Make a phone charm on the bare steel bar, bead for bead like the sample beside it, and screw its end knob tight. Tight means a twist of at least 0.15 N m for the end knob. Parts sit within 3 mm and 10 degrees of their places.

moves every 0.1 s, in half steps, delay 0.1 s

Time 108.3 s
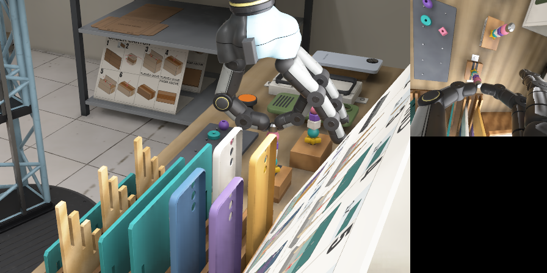C526 R525599459520598495594479474006t500484658i530595676m500514661r470595676e419463471

R502500501498528499500
R502500501500528500500
R502500501500528500500e517488516
R502500501500526500500
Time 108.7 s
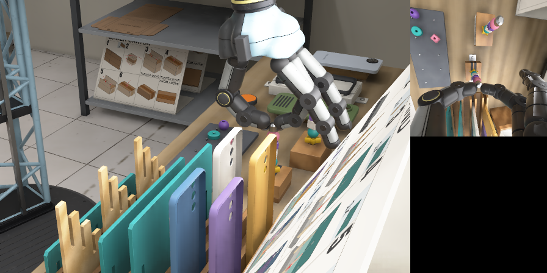C526 R525599459518598491587479456006t500484658i530595676m500514661r470595676e423459475

R502500501500526500500
R503500499500518500500
hold
hold
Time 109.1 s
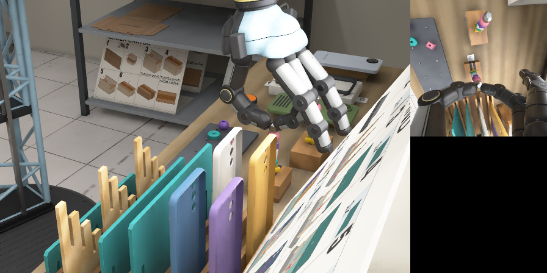C526 R525599459517598488580480443006t500484658i530595676m500514661r470595676e427457478

R503500499498504499500t500514492m500474481
R503498499498506499500t500506497m500488493
Rt500499500m500499500
Rm500501500
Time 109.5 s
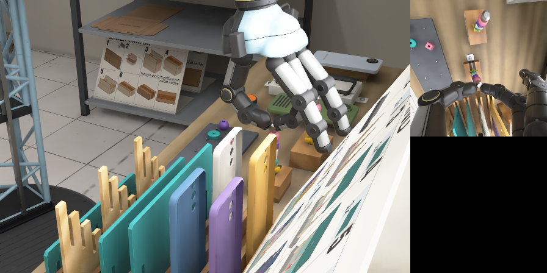C526 R525599459516598487579479442006t500484659i530595676m500513661r470595676e427456479

Rt500499500
R500498500t500499500m500502500
R500488500500498500500t500497500m500503500
R497476501500496500500t500494500i500512494m500506500r500512494
